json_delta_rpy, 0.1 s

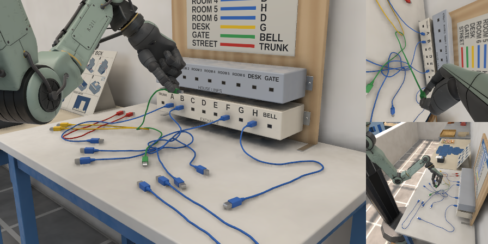R 555 190 191, 16 -62 -76, 86 47 -21, 2, tips 20 39 149, 22 68 150, 8 54 75, -13 51 68. Base. Camera 50 -609 366, 53 80 -27, 83 -56 -2

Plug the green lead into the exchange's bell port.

{"arm": {"position": {"x": 15.9, "y": -6.7, "z": 8.5}, "rotation": {"roll": 1.5, "pitch": 1.1, "yaw": 5.6}, "grip": 0.00}}
